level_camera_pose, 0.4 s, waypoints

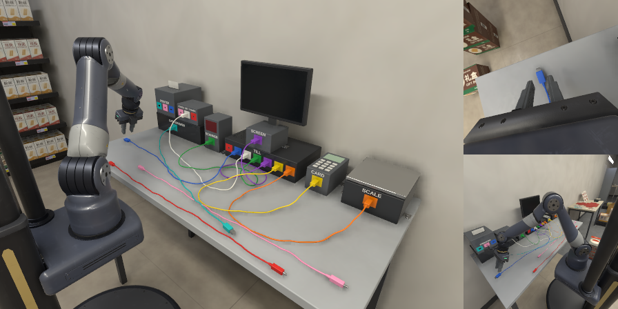R -494 489 1274, -33 88 33, 71 0 70, 29. Base. Camera 551, 0 44 90, 100 0 0
R376622568467588533571500570029 B500500500

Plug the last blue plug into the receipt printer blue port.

R374634571464588530565501576029
